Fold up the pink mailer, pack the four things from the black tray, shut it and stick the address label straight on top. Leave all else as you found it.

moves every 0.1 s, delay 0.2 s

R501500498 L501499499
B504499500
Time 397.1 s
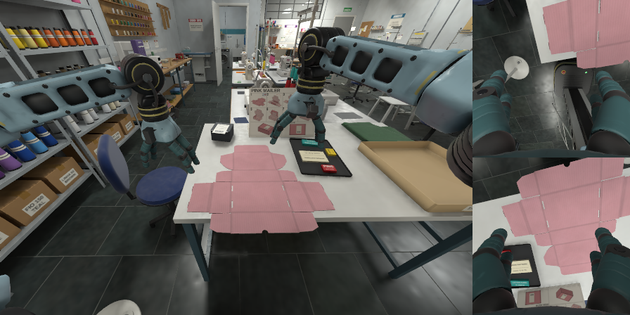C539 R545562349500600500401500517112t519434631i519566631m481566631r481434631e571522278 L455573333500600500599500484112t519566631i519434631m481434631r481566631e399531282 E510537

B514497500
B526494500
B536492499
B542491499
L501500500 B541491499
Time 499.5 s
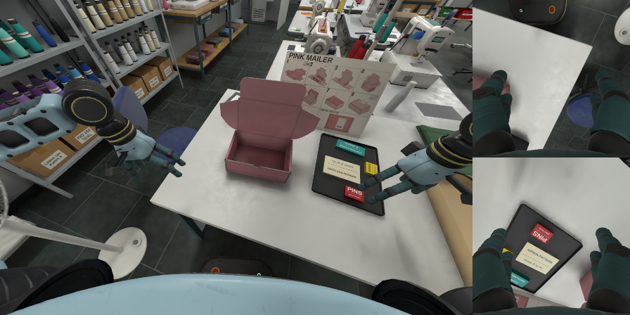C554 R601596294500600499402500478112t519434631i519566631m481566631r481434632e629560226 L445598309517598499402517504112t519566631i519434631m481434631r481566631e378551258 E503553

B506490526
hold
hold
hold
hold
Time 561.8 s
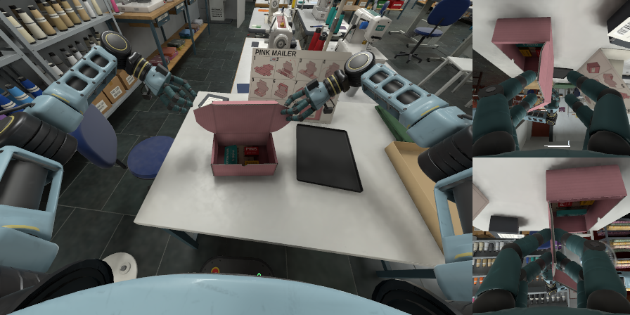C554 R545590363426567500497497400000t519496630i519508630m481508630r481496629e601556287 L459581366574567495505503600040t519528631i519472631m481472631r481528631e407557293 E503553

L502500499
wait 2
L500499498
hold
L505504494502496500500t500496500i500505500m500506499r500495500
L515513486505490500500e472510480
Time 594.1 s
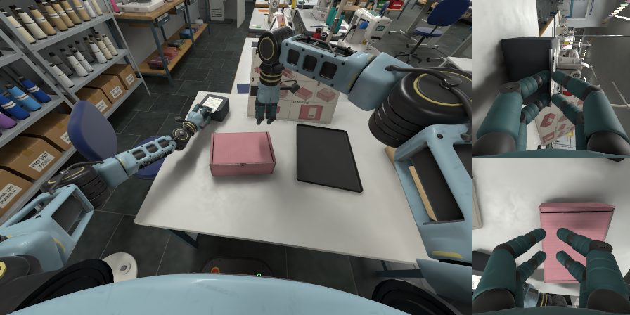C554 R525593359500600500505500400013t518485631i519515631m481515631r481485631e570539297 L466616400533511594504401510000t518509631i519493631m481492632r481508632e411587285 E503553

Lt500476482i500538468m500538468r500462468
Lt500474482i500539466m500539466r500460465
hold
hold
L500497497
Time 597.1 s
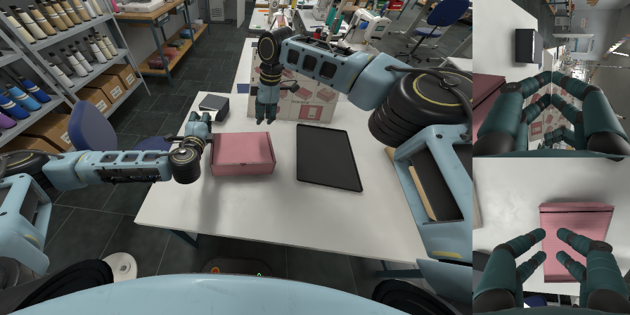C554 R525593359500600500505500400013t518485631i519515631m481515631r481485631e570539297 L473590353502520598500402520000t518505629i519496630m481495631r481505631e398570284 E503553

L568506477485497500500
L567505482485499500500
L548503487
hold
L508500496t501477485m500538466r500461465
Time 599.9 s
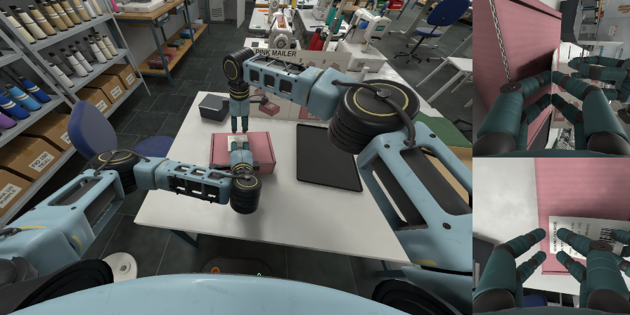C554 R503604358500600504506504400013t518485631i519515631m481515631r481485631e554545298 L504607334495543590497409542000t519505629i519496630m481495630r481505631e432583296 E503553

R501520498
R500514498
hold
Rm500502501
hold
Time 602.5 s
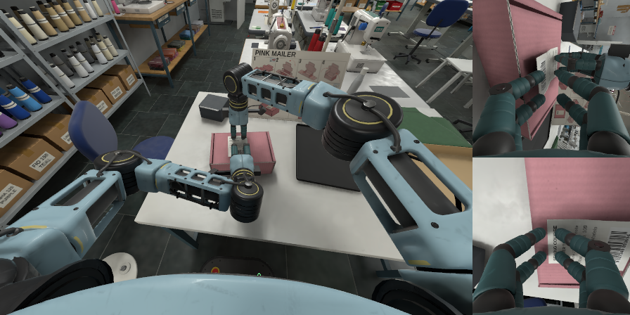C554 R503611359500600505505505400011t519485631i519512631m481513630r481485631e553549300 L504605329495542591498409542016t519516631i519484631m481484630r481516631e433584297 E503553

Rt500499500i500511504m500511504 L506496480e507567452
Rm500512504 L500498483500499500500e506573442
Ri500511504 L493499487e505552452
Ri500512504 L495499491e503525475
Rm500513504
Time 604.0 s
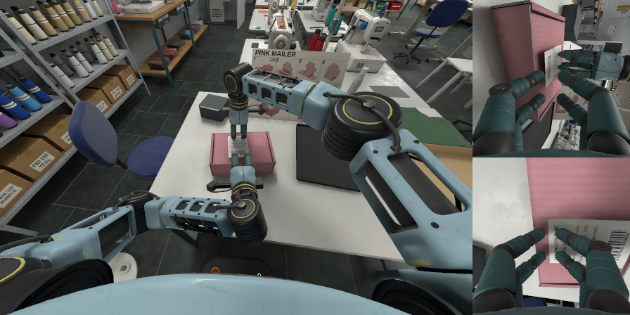C554 R503611359499600504505504400013t518485631i519514631m481514631r481485631e553549300 L505604319495542591497409542016t519516631i519484631m481484631r481516631e436606280 E503553

Rm500515504
hold
hold
R500509499500500499500i500515504 L500507496499500500500e500506493
R500503500498500499500 L501518488498500500500e499510486
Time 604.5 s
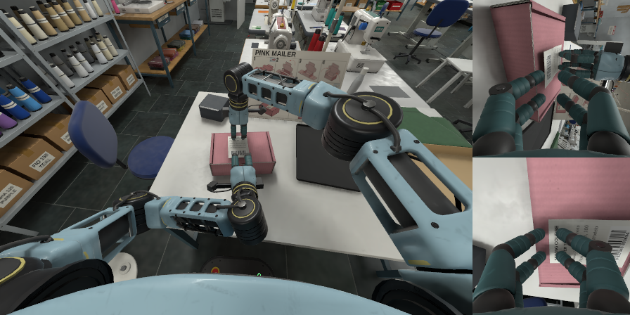C554 R503611359499600504505504400014t518485631i519514631m481514631r481485631e553549300 L505604319495542591497409542016t519516631i519484631m481484631r481516631e437606280 E503553

R500499500 L501531486496500500500
R500497500m500514503 L500541490494500500500
R500497500503500500500 L500545499494500500500
R500497501506499500500i500505501m500506501 L500546508495500500500
R500501501507500501500i500501500m500496499 L499536514
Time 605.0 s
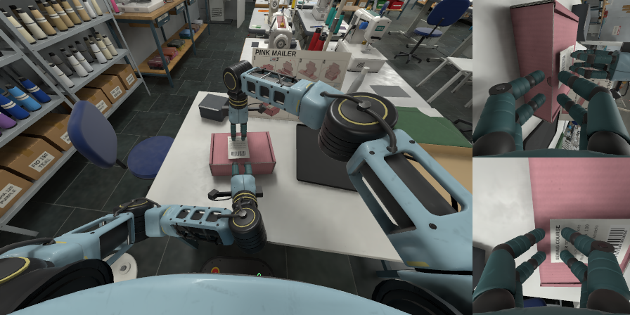C554 R503611358500600502505502400022t518485631i519523634m481522634r481485631e551549298 L505613315495546589497411546016t519516631i519484631m481484631r481516631e435609274 E503553

R501506501i500493498m500489497 L499522516
R500509496i500489497m500487497 L499509512
R501509491i500487497e509498501
R501509484i500487497
R501508477i500489498 L500500502499500500500
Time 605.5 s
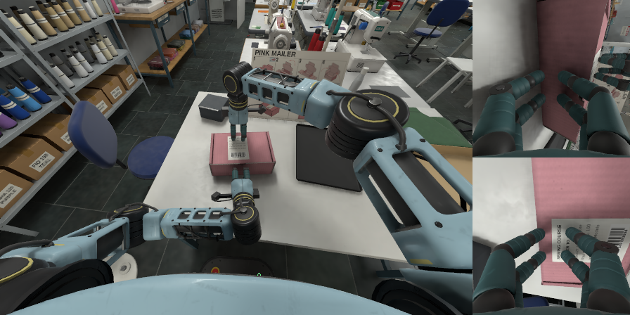C554 R502610359499600508505508400026t518485631i519527634m481522633r481485631e555548299 L504626320494549587497413549016t519516631i519484631m481484631r481516631e432610273 E503553

R502507471i500493499
R502505467m500506502
R502506463t500506499i500501501m500506502r500505499 Lr500502501
R502506464t500511497i500498500m500499500r500507498e517493498 Lt500502501r500503501
R502506469t500509497i500495498m500495498r500511496 Lt500503501r500504501
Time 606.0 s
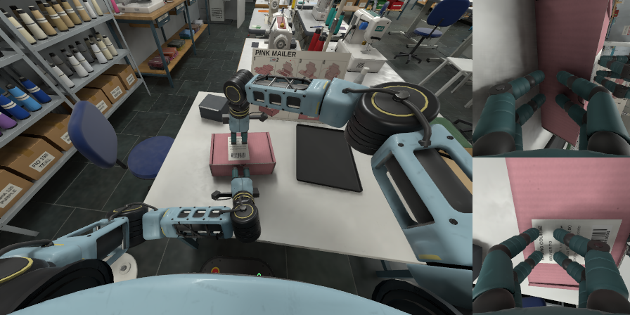C554 R503612350499599510505510401018t519476633i519510629m481511630r481481632e564545299 L505626321495550586497413550014t519514630i519484631m481484631r481514630e432610272 E503553

R502505473t500508497i500494498m500492498r500510496
R501505480495500499500t500506498m500495498r500509496 Lt500503501
R500505489491500499500t500502499i500501500m500501500r500502499 Lt500503502r500504502
R504493497490500500500t500500501i500504502m500504502r500500501 Lr500505502
R510473501493500500500t500498501i500506502m500505502r500498501 Lt500504502
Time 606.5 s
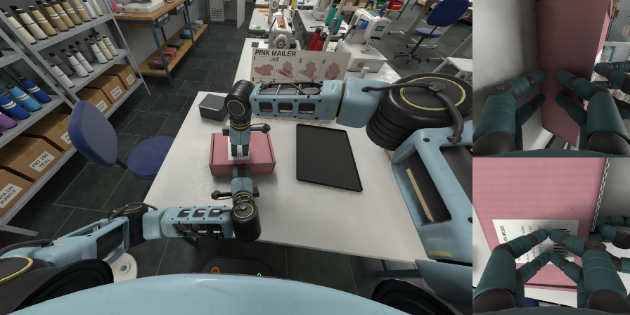C554 R504612339499600509505509401000t519489629i519504627m481505628r481492628e570541298 L504626321495550586497413550015t519515630i519484631m481484631r481514630e432610273 E503553

R524457504498500500500t500498502i500506502m500505502r500497502e519481493 L496492496497500499500
R539453504503500500500t500496502i500508502m500507502r500494502e534476488 L491478487492500497500t500500499r500501500
R552458504505500500500e544479484 L484467485487500496500t500498499r500499499
R559464505506500500500e549483480 L478463491483500495500r500498499
R560468506506500500500e547487478 L475464499481500495500
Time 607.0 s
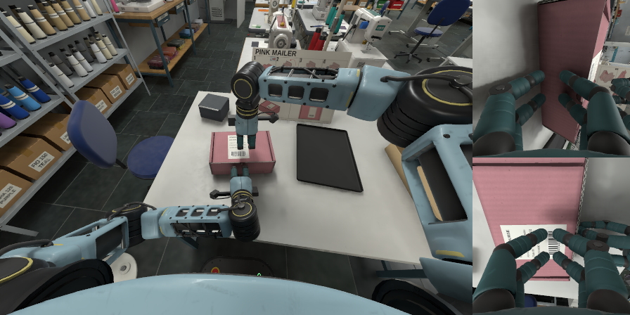C554 R510602338500600503505503400007t519487630i519511630m481511630r481489630e575537296 L503623319495553585496415553018t519518632i519484631m481484631r481518632e431610272 E503553

R557471507506500500500e543490477 L475466503481500495500e491489512
R555472506506500500500e539493476 L472469505481499495500r500499500e478468532
R557472505506500499500e537495474 L464470507481498494500e467463530
R554473505506500499500e533497475 L453472510481497493500e455462519
R537481503e521498483 L443475513481497493500e444462503
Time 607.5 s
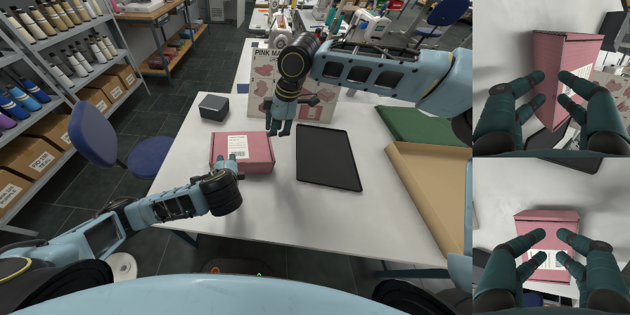C554 R534589342498599512505512401013t519485631i519515631m481514631r481486631e594532287 L494610318501573568490432573016t519516631i519484631m481484631r481517631e426606276 E503553

L436479515481497492500e434456492
L433481516481496492500e431449484
L431481516482495491500e437451475
L432481516482495491500
R501500499 L439482514484496492500
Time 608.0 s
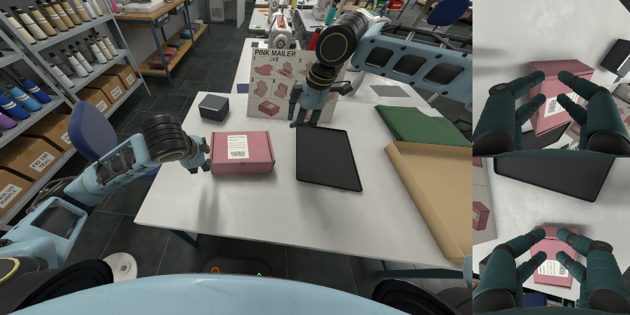C554 R548582344499598517505517402013t519485631i519515631m481514631r481486631e603531281 L474602322507587549482453587016t519516631i519484631m481484631r481516631e402588278 E503553

L460487509490498494500
L480492504495499497500
hold
hold
hold
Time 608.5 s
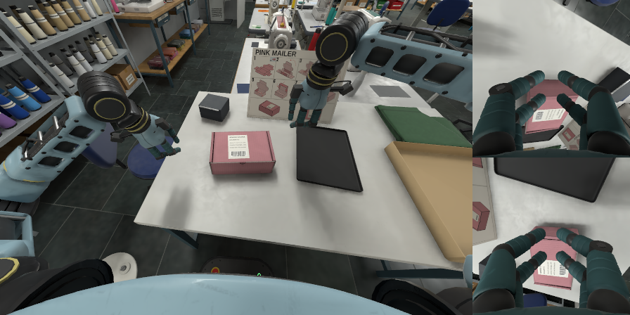C554 R548582344499599517505517402013t519485631i519515631m481514631r481486631e604531281 L450595328516594529473476593016t519516631i519484631m481484631r481516631e388576268 E503553

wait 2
R500499499
R499499499 L500500498
hold
L500500498
hold
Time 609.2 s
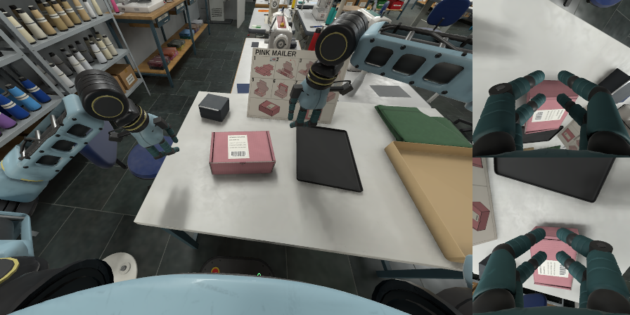C554 R548582344499599517505517402013t519485631i519515631m481514631r481486631e603531281 L449595328515595528473476593016t519516631i519484631m481484631r481516631e388576268 E503553

hold
hold
hold
hold
hold
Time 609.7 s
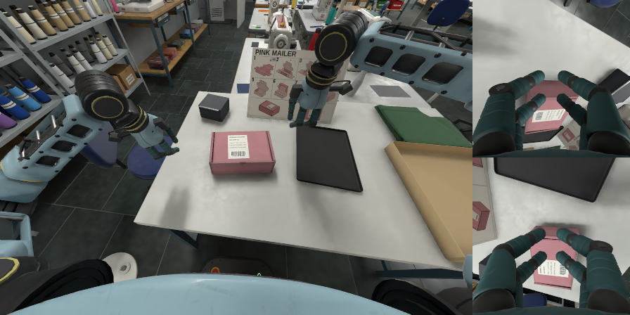C554 R548581344499599517505517402013t519485631i519515631m481514631r481486631e603531281 L449595327515595528473476593016t519516631i519484631m481484631r481516631e388576268 E503553

hold
hold
hold
hold
hold
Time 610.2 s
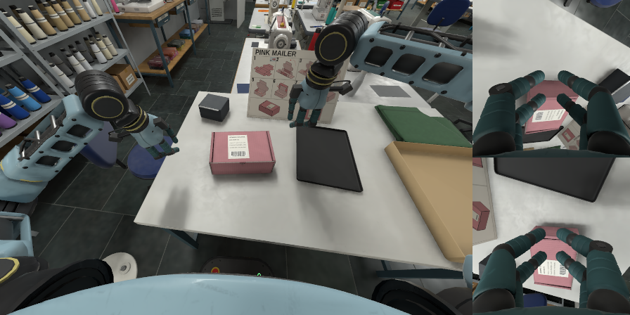C554 R548581344499599517505517402013t519485631i519515631m481514631r481486631e603531281 L449595327515595528473476593016t519516631i519484631m481484631r481516631e388576268 E503553

done
